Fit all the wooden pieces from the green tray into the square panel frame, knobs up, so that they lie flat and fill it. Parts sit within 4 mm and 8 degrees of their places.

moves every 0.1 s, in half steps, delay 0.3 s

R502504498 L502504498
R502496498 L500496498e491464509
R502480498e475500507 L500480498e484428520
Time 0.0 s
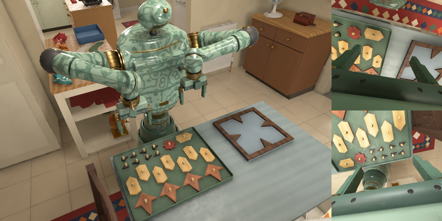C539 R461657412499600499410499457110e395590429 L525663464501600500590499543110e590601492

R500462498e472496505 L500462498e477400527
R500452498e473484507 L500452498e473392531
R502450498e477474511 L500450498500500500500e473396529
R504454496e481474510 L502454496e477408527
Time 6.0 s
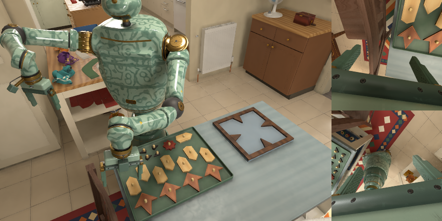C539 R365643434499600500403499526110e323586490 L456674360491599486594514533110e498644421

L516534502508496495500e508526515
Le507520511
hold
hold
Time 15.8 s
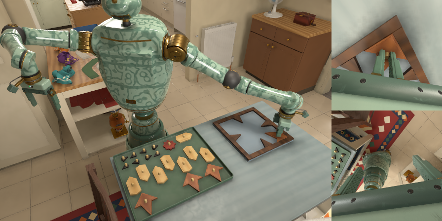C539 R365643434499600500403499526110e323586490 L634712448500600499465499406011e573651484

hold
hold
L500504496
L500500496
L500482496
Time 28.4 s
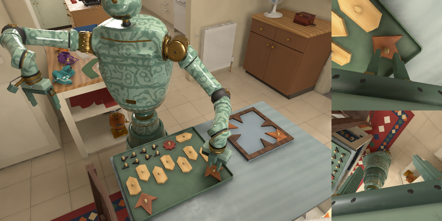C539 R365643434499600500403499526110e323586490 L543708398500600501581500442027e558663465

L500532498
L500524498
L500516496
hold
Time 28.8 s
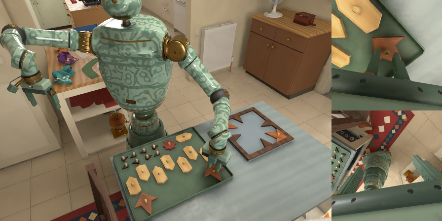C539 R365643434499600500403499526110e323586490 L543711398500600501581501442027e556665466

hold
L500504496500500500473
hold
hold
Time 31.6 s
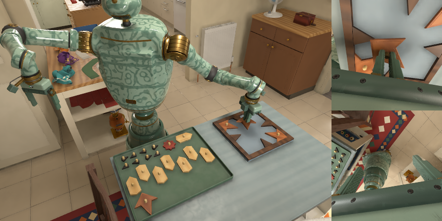C539 R365643434499600500403499526110e323586490 L599702469499600500534500406011e555663522

L545516559500516500500e489506505
L529522541e490506503
L514518521e490506503
L505508508502500498500
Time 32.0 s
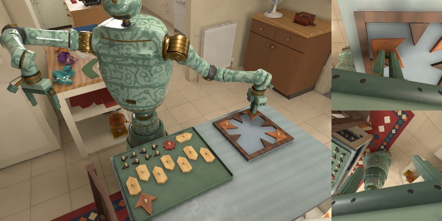C539 R365643434499600500403499526110e323586490 L612703485499600499519499402011e553663524

hold
hold
L498514498
L498526500
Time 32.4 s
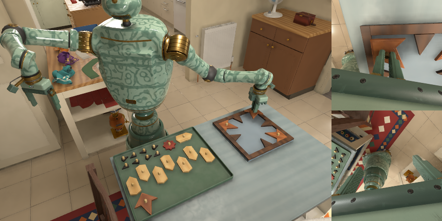C539 R365643434499600500403499526110e323586490 L615706489500600500517500401011e553664524

L498528500
L498522498
L500518498500502500500
L500516500
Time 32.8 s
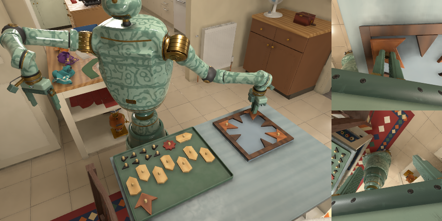C539 R365643434499600500403499526110e323586490 L615709490500600500517500401011e552665523

L500512500
L500508500
hold
hold
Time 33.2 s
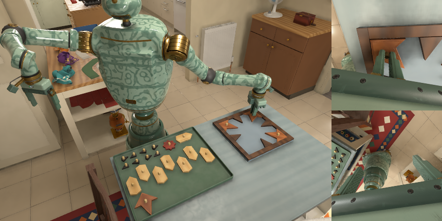C539 R365643434499600500403499526110e323586490 L615712490500600500516500401011e551666522

hold
L498502498500500500513
hold
L500502498
L500502498
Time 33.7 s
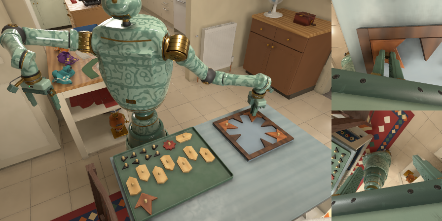C539 R365643434499600500403499526110e323586490 L615713490500600500516500401011e551666522

L498490496
L495472494e504490514
L482462482e500490518
L455468461500498500500e492494521
L433480439500496500503e484498522
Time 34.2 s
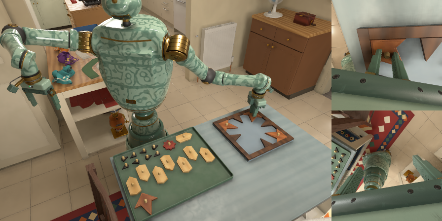C539 R365643434499600500403499526110e323586490 L615712490500600499516500401024e551666522

L417494427500496502500e482504516
L413502421500496502500e485504512
L411504419500496502500e489504507
L411504419500494502500e494502503
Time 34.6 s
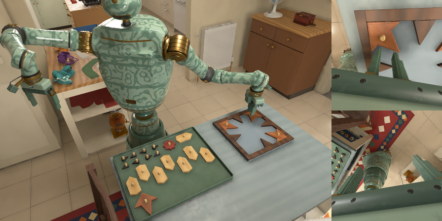C539 R365643434499600500403499526110e323586490 L607705483501600499517499401027e550665525

L411504419e500502498
L411504419500496502500e505502491
L411504419498496502500e510500485
L410502417498494502500e514500478
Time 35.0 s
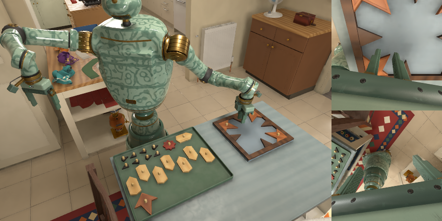C539 R365643434499600500403499526110e323586490 L589705468501600500520500402027e549666524

L410502417e517500470
L408504417500496502500e520502460
L408504417500496502500e521502451
L408504417498494502500e518502444
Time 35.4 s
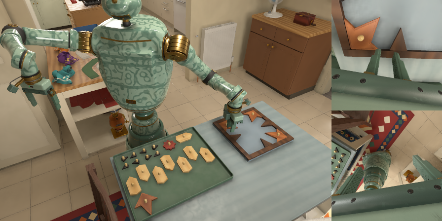C539 R365643434499600500403499526110e323586490 L571705452501600500524500403027e553667518

L408502417e515500438
L409504419498496504500e511500432
L408504417500496504500e502502423
L406504418500494504500e491506420
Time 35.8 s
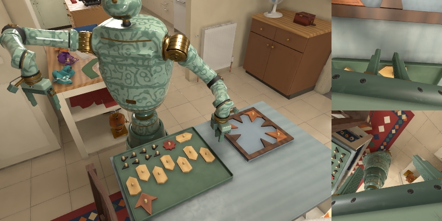C539 R365643434499600500403499526110e323586490 L553705436501600501527500404027e559667503

L406502418e483506419
L407504420498496502500e473508420
L407504420498496502500e461510424
L409504419498494502500e450510427
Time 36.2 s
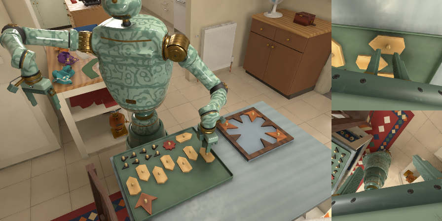C539 R365643434499600500403499526110e323586490 L535705421501600501530501405027e559667483

L408504417e452498427
L409504419500496502500e454490427
L411504419500494502500e442492434
L410506417498494500500e429498441
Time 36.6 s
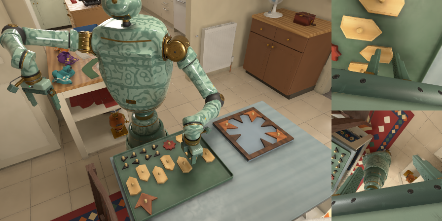C539 R365643434499600500403499526110e323586490 L517705405501600501533501406027e549670463

L410506415498496500500e422494446
L410506415498496500500
L410506415498494500500
L410508417498494500500
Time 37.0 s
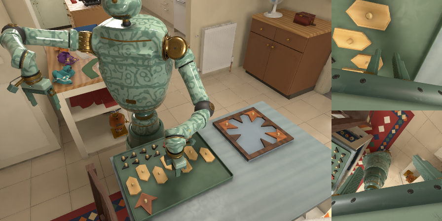C539 R365643434499600500403499526110e323586490 L499705389500600502536501407027e533668446

L413508419
L426514430496496500500
L446526446
L466528464498498502500
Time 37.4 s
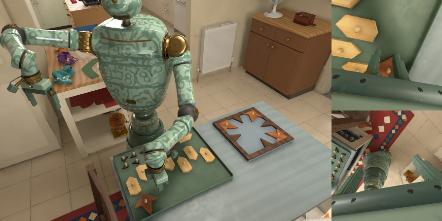C539 R365643434499600500403499526110e323586490 L481705374500600502540502408027e513662433

L483518476
L492510485
hold
hold
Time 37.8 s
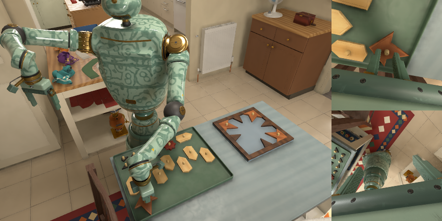C539 R364643434499600500403499526110e323586490 L469708364500600502542501409027e499652425

hold
hold
L497510490
hold
hold
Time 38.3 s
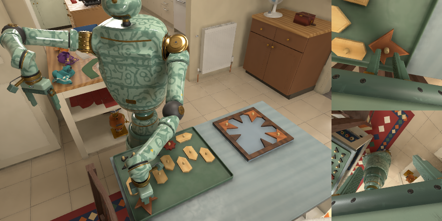C539 R364643434499600500403499526110e323586490 L469708363500600501542501409027e499652425

L495508490
hold
L495510490
L497520492
L497532492
L495536492
L495528490
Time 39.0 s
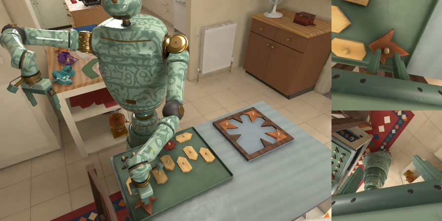C539 R364643434499600500403499526110e323586490 L469709363500600501542501409027e499652425

L495518490
hold
hold
L497508488500500500473
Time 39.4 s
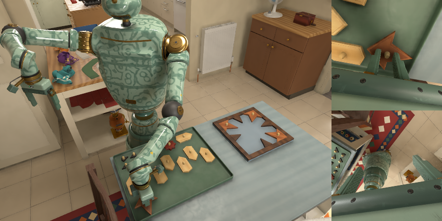C539 R364643434499600500403499526110e323586490 L469714364500600501542501409027e498652426

hold
hold
hold
L497506490
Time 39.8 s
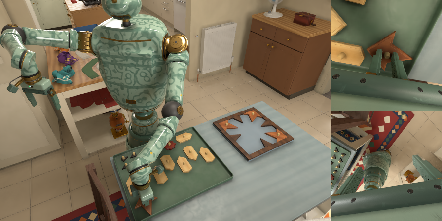C539 R365643434499600500403499526110e323586490 L469714364500600501542501409011e498652426

L497486490
L501466490502498500500
L521458488502494500500
L547462487502486500500
L569478486502476500500
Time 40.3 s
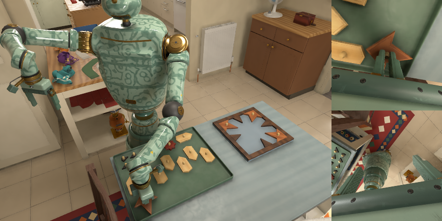C539 R364643434499600500403499526110e323586490 L469711364500600500542500409011e498653426

L579492487502466500500
L581504489502462500500
L582506491500460500500
L582508495500460500500
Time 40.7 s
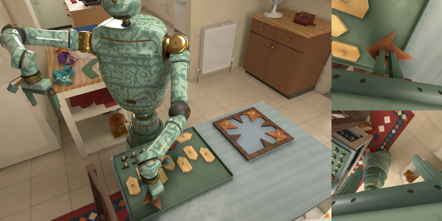C539 R365643434499600500403499526110e323586490 L480703363500600501553501415011e505654426

L582506499500460500500
L583506501502460500500
L581506503502462500500
L581506505502462500500
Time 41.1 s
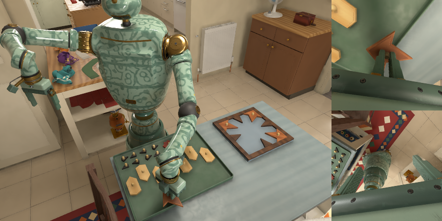C539 R364643434499600500403499526110e323586490 L495703363499600500572501431011e516656428

L582506511500460500500
L582508515500460500500
L580506517500460500500
L579506520502462500500
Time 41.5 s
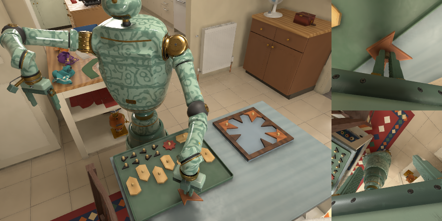C539 R364643434499600500403499526110e323586490 L514703366499600501590501457011e526658432

L579506524502462500500
L577506528502460500500
L576506530500460500500
L574504534500462500500e559508560
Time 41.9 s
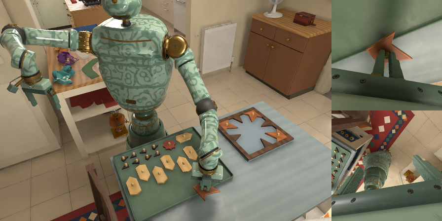C539 R365643434499600500403499526110e323586490 L531703371499600500599501484011e536660438

L572504536500462500500
L573506540502460500500
L569506543502460500500
L567504545502460500500
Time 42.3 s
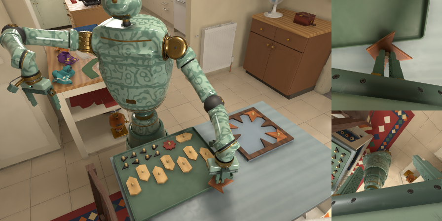C539 R365643434499600500403499526110e323586490 L546703379499600500599501512011e546661446

L566504549500462500500
L564504551500462500500e549498577
L560504554502460500500e541500578
L558506556502460500500e537498578
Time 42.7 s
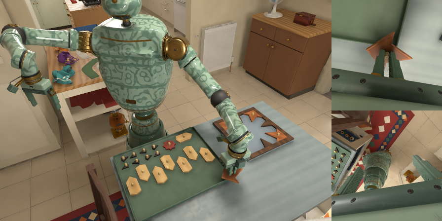C539 R365643434499600500403499526110e323586490 L561703389499600500592501540011e555660456

L557506560502462500500e533496581
L557504562502460500500e527496582
L553504563502460500500e521498580
L549504563502460500500e515502581
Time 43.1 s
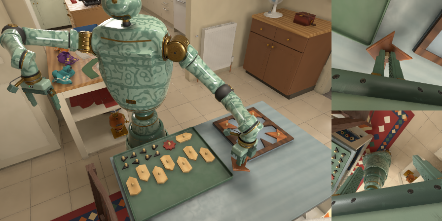C539 R365643434499600500403499526110e323586490 L573703401499600499577501564011e562660468

L547504565502462500500
L546506567502462500500
L542510568502464500500
L534516557500474498500
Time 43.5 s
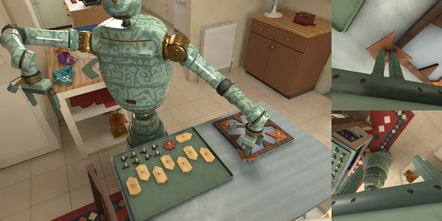C539 R365643434499600500403499526110e323586490 L584703415499600499556501583011e566660480

L525520542500486498500e486516552
L512516521502494500500e488512534
L505508506
L500504498
